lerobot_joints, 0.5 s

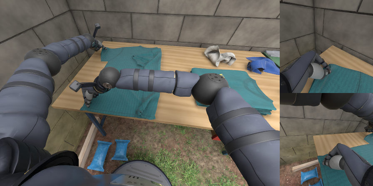R joints 85 -15 -92 83 -104 46 -130, 332 326 833, -36 21 -91, 51 86 0, 0, tips 15 44 125, 17 52 126, 7 44 67, -10 40 59, -21 40 54. L joints 90 39 -111 35 80 -28 90, 816 488 841, 60 -31 -74, -47 -88 0, 0, tips 17 -39 125, 17 -52 126, 6 -45 63, -10 -42 56, -22 -42 51. Torso joints 540. Base. Head 15 50. Camera 124 20 1247, 62 17 -77, 26 -97 0
{"right_j1.pos": 84.7, "right_j2.pos": -14.7, "right_j3.pos": -91.8, "right_j4.pos": 82.9, "right_j5.pos": -103.6, "right_j6.pos": 46.0, "right_j7.pos": -129.6, "right_grip.pos": 0, "right_thumb_x.pos": 14.9, "right_thumb_y.pos": 43.8, "right_thumb_z.pos": 125.2, "right_index_x.pos": 16.6, "right_index_y.pos": 51.9, "right_index_z.pos": 125.8, "right_middle_x.pos": 6.7, "right_middle_y.pos": 43.7, "right_middle_z.pos": 66.7, "right_ring_x.pos": -9.6, "right_ring_y.pos": 40.1, "right_ring_z.pos": 59.1, "right_little_x.pos": -21.2, "right_little_y.pos": 40.2, "right_little_z.pos": 53.8, "left_j1.pos": 89.9, "left_j2.pos": 38.6, "left_j3.pos": -110.7, "left_j4.pos": 35.2, "left_j5.pos": 80.2, "left_j6.pos": -27.9, "left_j7.pos": 89.9, "left_grip.pos": 0, "left_thumb_x.pos": 16.7, "left_thumb_y.pos": -39.0, "left_thumb_z.pos": 124.9, "left_index_x.pos": 16.5, "left_index_y.pos": -52.3, "left_index_z.pos": 125.9, "left_middle_x.pos": 6.3, "left_middle_y.pos": -44.8, "left_middle_z.pos": 62.6, "left_ring_x.pos": -10.4, "left_ring_y.pos": -42.2, "left_ring_z.pos": 56.1, "left_little_x.pos": -21.8, "left_little_y.pos": -41.7, "left_little_z.pos": 51.1, "t1.pos": 540.3, "forward.pos": 0.0, "left.pos": 0.0, "turn_left.pos": 0.0, "pan.pos": 15.1, "tilt.pos": 50.0}

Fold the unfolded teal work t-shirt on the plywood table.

{"right_j1.pos": 85.2, "right_j2.pos": -13.8, "right_j3.pos": -91.7, "right_j4.pos": 84.4, "right_j5.pos": -104.4, "right_j6.pos": 46.3, "right_j7.pos": -127.7, "right_grip.pos": 0, "right_thumb_x.pos": 15.9, "right_thumb_y.pos": 54.0, "right_thumb_z.pos": 119.8, "right_index_x.pos": 18.5, "right_index_y.pos": 39.8, "right_index_z.pos": 121.4, "right_middle_x.pos": 6.7, "right_middle_y.pos": 43.9, "right_middle_z.pos": 65.5, "right_ring_x.pos": -10.5, "right_ring_y.pos": 41.4, "right_ring_z.pos": 58.0, "right_little_x.pos": -20.9, "right_little_y.pos": 41.1, "right_little_z.pos": 52.9, "left_j1.pos": 91.1, "left_j2.pos": 38.4, "left_j3.pos": -109.7, "left_j4.pos": 35.8, "left_j5.pos": 81.6, "left_j6.pos": -30.2, "left_j7.pos": 86.2, "left_grip.pos": 0, "left_thumb_x.pos": 19.8, "left_thumb_y.pos": -72.6, "left_thumb_z.pos": 107.9, "left_index_x.pos": 23.6, "left_index_y.pos": -18.8, "left_index_z.pos": 107.4, "left_middle_x.pos": 6.3, "left_middle_y.pos": -44.1, "left_middle_z.pos": 63.1, "left_ring_x.pos": -10.6, "left_ring_y.pos": -42.4, "left_ring_z.pos": 56.0, "left_little_x.pos": -21.1, "left_little_y.pos": -40.9, "left_little_z.pos": 51.8, "t1.pos": 540.3, "forward.pos": 0.0, "left.pos": 0.0, "turn_left.pos": 0.0, "pan.pos": 15.0, "tilt.pos": 50.0}
